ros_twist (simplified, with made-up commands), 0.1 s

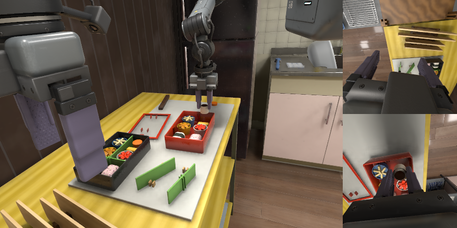R 323 -186 953, 0 0 -100, -99 11 0, 30. L 420 420 1151, 0 0 -100, 90 -43 0, 94. Base. Camera 244 593 1279, 24 -88 -41, -97 -23 -8

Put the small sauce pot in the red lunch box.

right_twist: {linear: {x: -0.007, y: 0.015, z: -0.080}, angular: {x: -0.01, y: -0.01, z: -0.09}}
right_gripper: {position: 0.028}
left_twist: {linear: {x: 0.000, y: 0.000, z: 0.000}, angular: {x: 0.00, y: 0.00, z: 0.00}}
left_gripper: {position: 0.094}
cmd_vel: {linear: {x: 0.000, y: 0.000}, angular: {z: 0.00}}
